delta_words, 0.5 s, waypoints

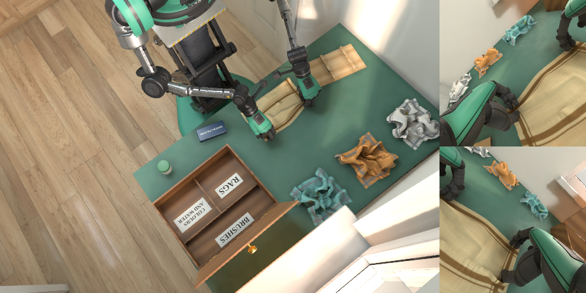R 12 1387 561, -1 100 2, 68 3 -73, 55, tips 15 12 124, 24 81 125, 6 82 125, -10 40 66, -21 39 60. L 182 1388 685, -1 100 3, -49 -4 87, 9, tips 16 -37 123, 23 -61 125, 6 -61 124, -10 -42 58, -21 -41 52. Base. Camera 2203, -11 93 34, 99 12 0

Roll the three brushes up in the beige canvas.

R left 3 down 1 away 4 tipaway 0 close 6t500505500i500497500m500497500r500500499l500500500 L right 0 close 4t500498500i500502500m500502500r500500500l500500501 B500500500
